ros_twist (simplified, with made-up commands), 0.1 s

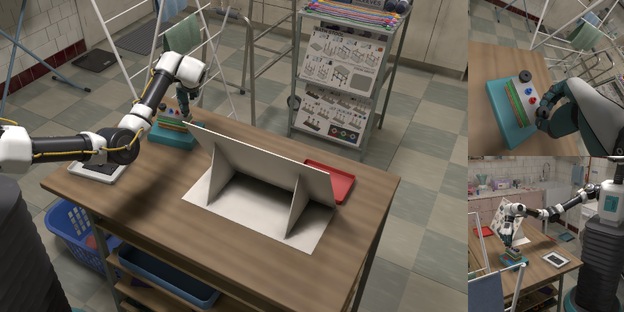R 598 -464 130, -1 -1 -100, 92 40 -1, 20, tips 17 29 124, 23 65 125, 6 64 125, -10 41 58, -21 41 52. Base. Camera -614 -804 993, 75 11 -65, 14 -99 -1

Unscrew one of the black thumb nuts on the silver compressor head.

twist: {linear: {x: 0.002, y: 0.001, z: 0.004}, angular: {x: 0.02, y: -0.03, z: 0.09}}
gripper: {position: 0.006}
thumb: {thumb_x: 0.009, thumb_y: -0.055, thumb_z: 0.015}
index: {index_x: 0.001, index_y: 0.020, index_z: 0.005}
middle: {middle_x: 0.000, middle_y: 0.025, middle_z: 0.005}
ring: {ring_x: 0.000, ring_y: 0.000, ring_z: 0.000}
little: {little_x: 0.000, little_y: 0.000, little_z: 0.000}
cmd_vel: {linear: {x: 0.000, y: 0.000}, angular: {z: 0.00}}
